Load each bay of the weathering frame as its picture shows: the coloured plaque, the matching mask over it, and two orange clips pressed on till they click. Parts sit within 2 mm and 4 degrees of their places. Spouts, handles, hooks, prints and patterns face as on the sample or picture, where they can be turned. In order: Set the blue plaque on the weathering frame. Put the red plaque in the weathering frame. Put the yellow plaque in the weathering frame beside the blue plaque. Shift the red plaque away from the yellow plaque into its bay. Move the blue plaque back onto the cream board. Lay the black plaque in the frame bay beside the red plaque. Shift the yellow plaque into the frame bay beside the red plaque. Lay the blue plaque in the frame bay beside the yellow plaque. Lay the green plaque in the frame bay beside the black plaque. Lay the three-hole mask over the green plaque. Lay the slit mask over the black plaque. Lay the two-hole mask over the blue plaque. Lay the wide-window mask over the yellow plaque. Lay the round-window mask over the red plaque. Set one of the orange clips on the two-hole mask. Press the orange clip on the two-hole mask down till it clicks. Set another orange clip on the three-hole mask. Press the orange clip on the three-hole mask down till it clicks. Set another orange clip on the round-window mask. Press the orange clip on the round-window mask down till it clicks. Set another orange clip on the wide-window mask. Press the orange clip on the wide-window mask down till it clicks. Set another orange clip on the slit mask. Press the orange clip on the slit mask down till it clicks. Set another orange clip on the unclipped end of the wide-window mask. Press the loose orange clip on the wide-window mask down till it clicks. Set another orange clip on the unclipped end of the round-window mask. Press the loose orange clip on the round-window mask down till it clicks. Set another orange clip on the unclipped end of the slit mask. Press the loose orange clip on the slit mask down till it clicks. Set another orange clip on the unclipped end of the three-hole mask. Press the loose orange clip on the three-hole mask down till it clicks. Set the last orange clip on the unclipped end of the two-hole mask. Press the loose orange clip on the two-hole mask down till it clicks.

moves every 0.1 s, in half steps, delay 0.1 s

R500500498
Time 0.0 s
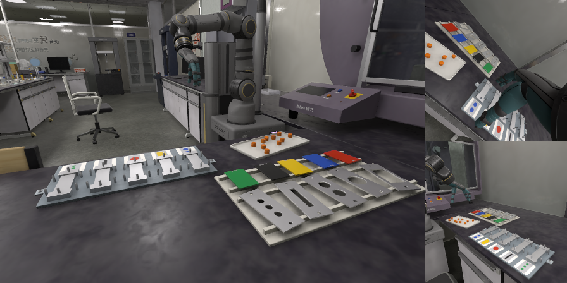C521 R484520451500600500537500407081t513490603i518589604m503590605e536470519

Rm500499500
Ri498500500m500484499
Ri496500500m500463488
Ri496500500m501452468
Ri497500500m502463463
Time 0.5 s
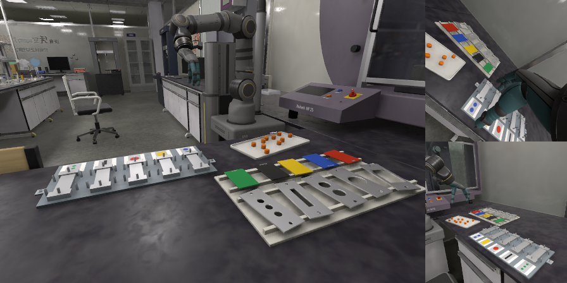C521 R484520451500600500537500407074t513490603i515589604m503563600e536470518

Rm502483472
hold
Rm500498494
Rm500500495
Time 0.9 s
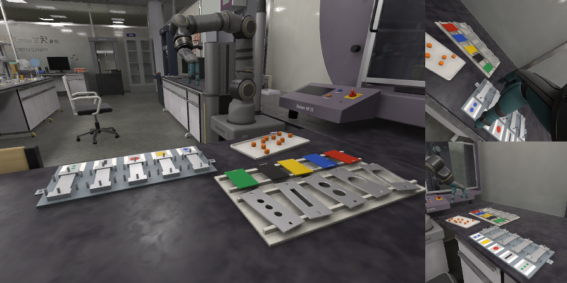C521 R484520451500600500537500407061t513490603i513589604m505537566e536470518

R501500496
R506500482496502499500m500500498
R510502456491506496500
R521504425484512492500
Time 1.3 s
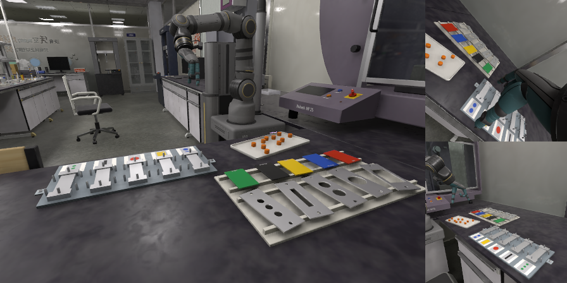C521 R484520450500600499536499407061t513489603i513589604m505537562e536470518

R532506392476518487500
R547506361471524480500
R564508339467532473500
R583510322467540465500
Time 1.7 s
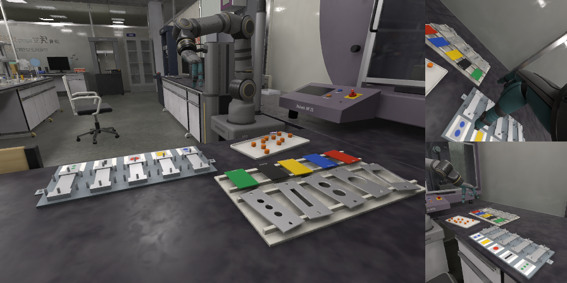C521 R489521433507599486526485405061t513489603i513589604m505536562e533470517

R604516315468548454500
R623528318475556446500e488508451
R638544331481566439500e497510443
R652566353492574434500e509512436
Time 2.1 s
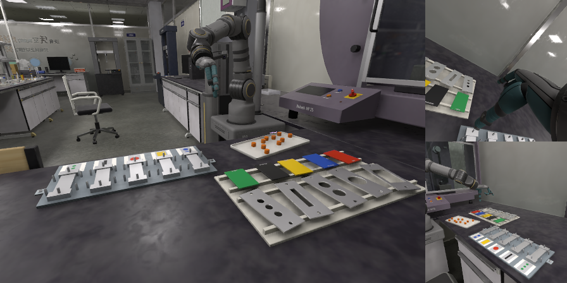C521 R505524404524591467497467406061t513489603i513589604m505536562e530471511

R663592381505580433500e521516431
R667616423518582438500e535520432
R666630464526584446500
R662628498530580462500
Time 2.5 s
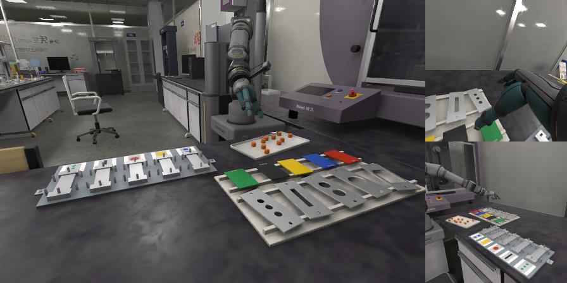C521 R531537385539581455448479417061t513489603i513589604m505536562e532473501

R653604521530574478500e566522451
R646572535526562496500e575522461
R641548548526552504500e578522473
R634536562527542510500e576522482
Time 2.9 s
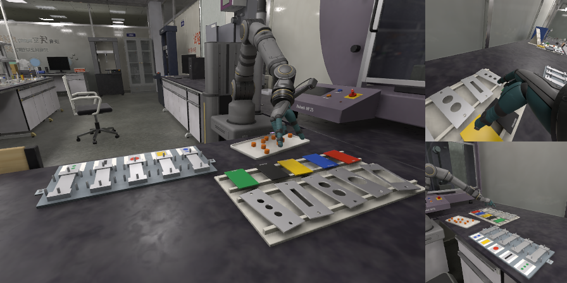C521 R555553387531583454419498442061t513489603i513589604m505536562e541477492

R622530573528534512500e569520490
R609524577528526512500e563518495
R590520575523520511500e551514500
R569514566521514509500e540512503
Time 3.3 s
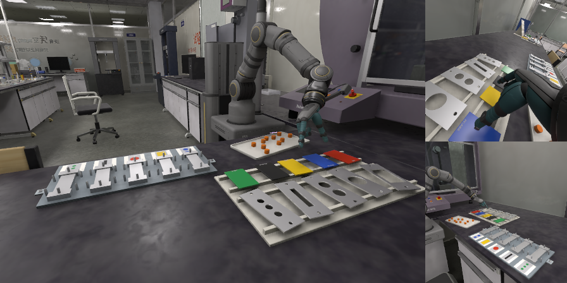C521 R573558398518591462409500458061t513489603i513589604m505536562e552480490

R547510548514510507500
R527506528
hold
hold
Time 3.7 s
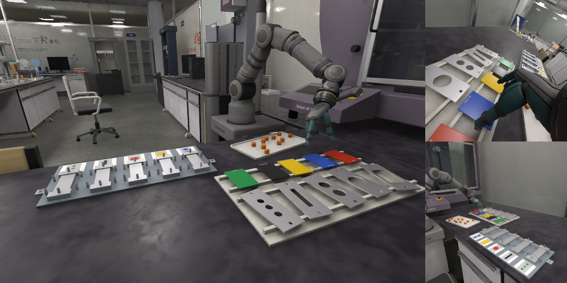C521 R581560406513594468407500463061t513489603i513589604m505536562e557481490

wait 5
R498498499
hold
hold
hold
R498516500t500503501i500497501
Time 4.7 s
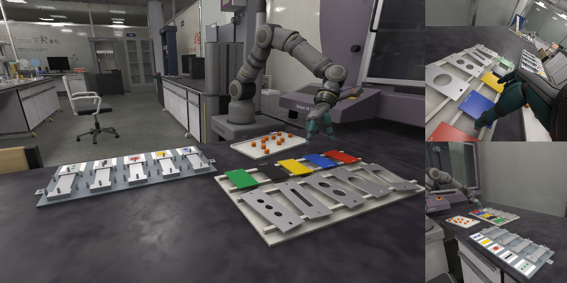C521 R581560406513594468407500463061t513489603i513589604m505536562e557481490

R498532500502500500500t500509501i500492501
R498538500t500504501i500496501
R498532499t500516503i500484503m500500498
R498520499t500503500i500496500m500500501
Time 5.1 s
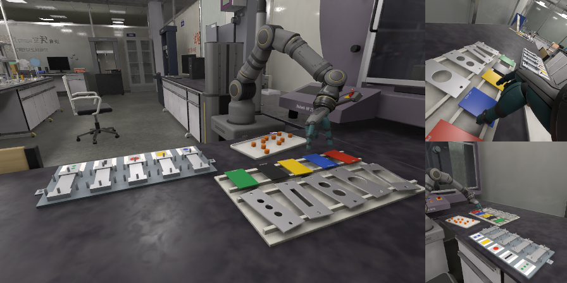C521 R581564407513594468407500463052t513496605i513583605m505536562e558482489

Rt500508501i500491501m500501500
R500504500t501517500i501483500m500500498
Rt500498499i500503499m500500501
R500500500t500504500i500496500m500499500
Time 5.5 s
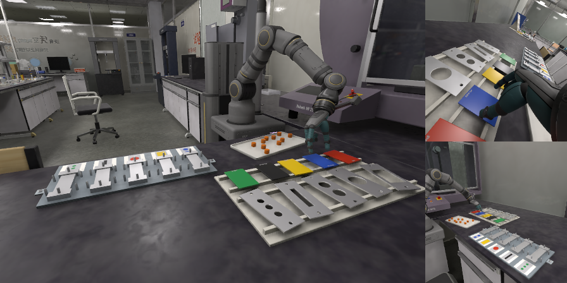C521 R581566407513594469407500463031t513509606i514567607m505537561e559483488

Rt499490498i499512498m500500502
hold
hold
hold
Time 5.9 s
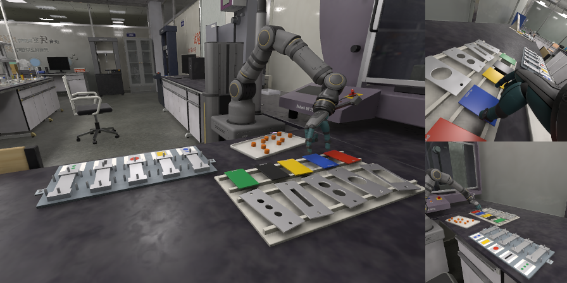C521 R581566407513594469407500463042t512502605i513577605m505536563e559483488

hold
R502520493500500502500t500499500i500501500
R508540490
R509552487
R508546490498500500500
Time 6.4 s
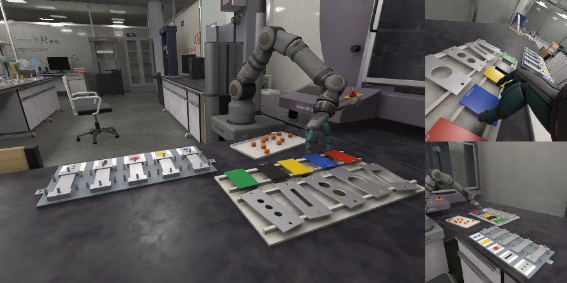C521 R581568406512594469407500463046t512500604i513579605m505537563e560484487

R503532495
hold
hold
hold
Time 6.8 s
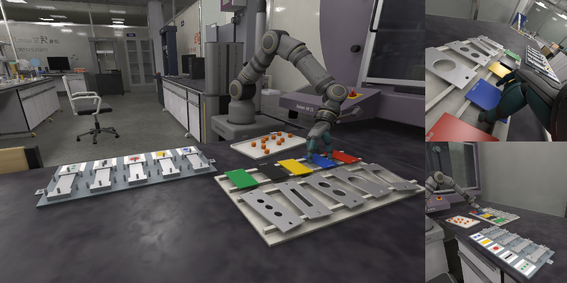C521 R583574405512594468407499463046t512500604i513579605m505537563e562487484

hold
hold
Rt500506500i500494500
hold
Ri500494500
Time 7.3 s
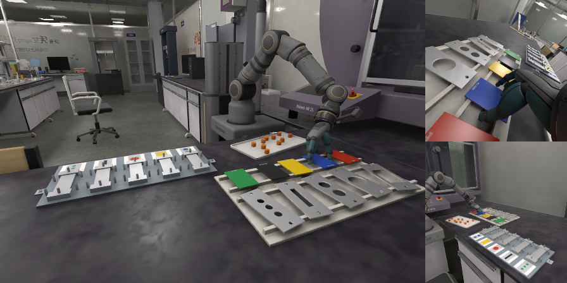C521 R582575405512594468407499463042t512502604i513577605m505537563e562487484

Rt500505500i500494500
Rt500504500i500494500
Rt500501500i500498500
Rt501506500i501494500m500500499
Rt501511500i501489500m500500497
Rt501515499i501486499
Rm500500497
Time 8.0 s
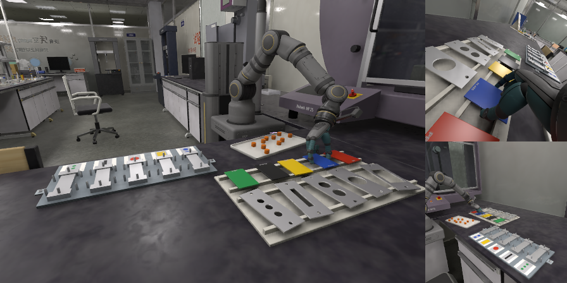C521 R582575405512594468407499463036t513506604i513571605m505537562e562487484

R496484499t501515499i501485499m500500497
R489460498
R465444500m500500497
R427442503
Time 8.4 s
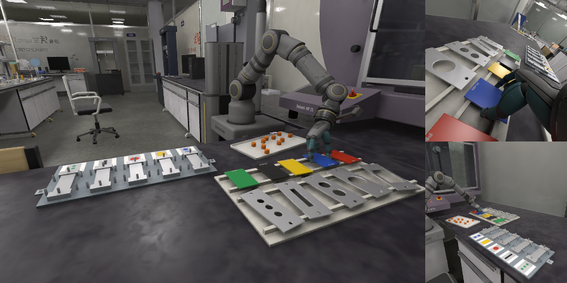C521 R582573405512594468407499463035t513506604i513571605m505537558e562487485

R392454505
R368472507m500500498
R358486507
R354494508
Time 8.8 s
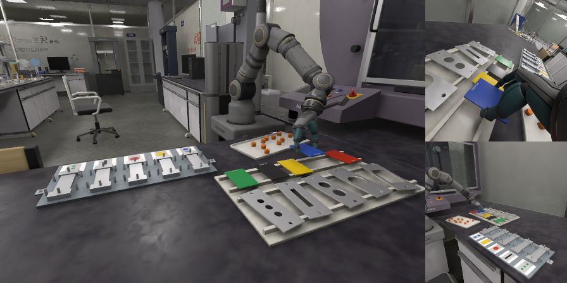C521 R568565405512594468407499463035t513506604i513571605m505537556e554480490

R352498509m500501498
R352500509
R354500508
R353498506
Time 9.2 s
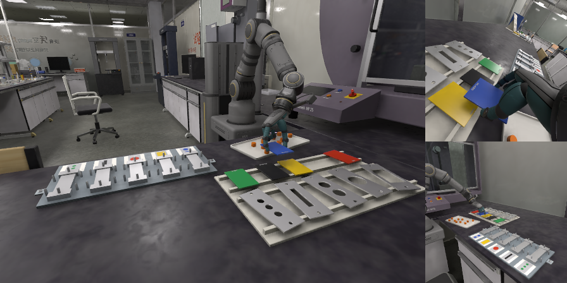C521 R545565407512594468407499463035t513506604i513571605m505538553e546476495

R353498506
R351498507
R352500509
R352500509
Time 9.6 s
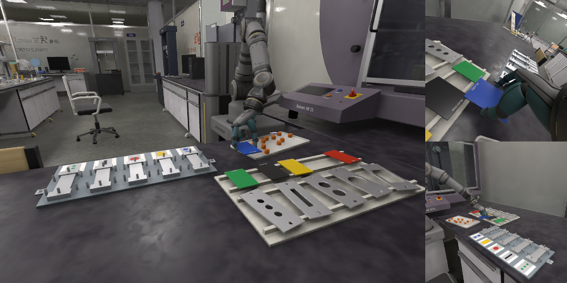C521 R522564408512594468407500463035t513506604i513571605m505538553e540474497

R354502508
R358502507502500500500
R376508507
R404514504
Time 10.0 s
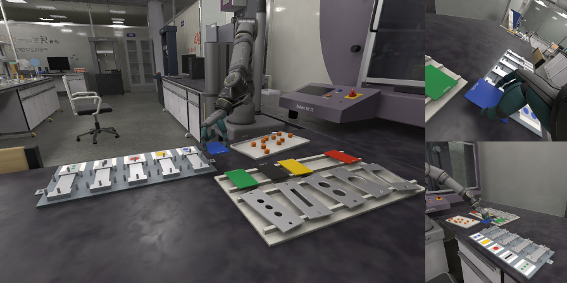C521 R499565409512594468407500463035t513506604i513571605m505538553e535475496

R437520503
R466520502
R485518499
hold
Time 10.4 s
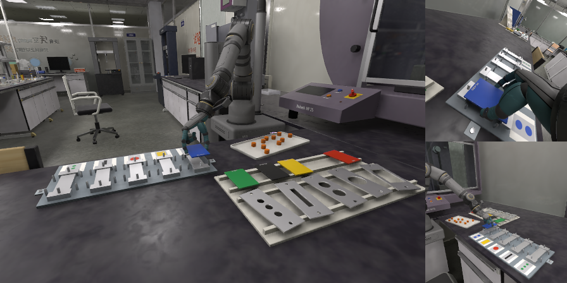C521 R487568410513594469407500463035t513506604i513571605m505538553e531477493

hold
hold
hold
hold
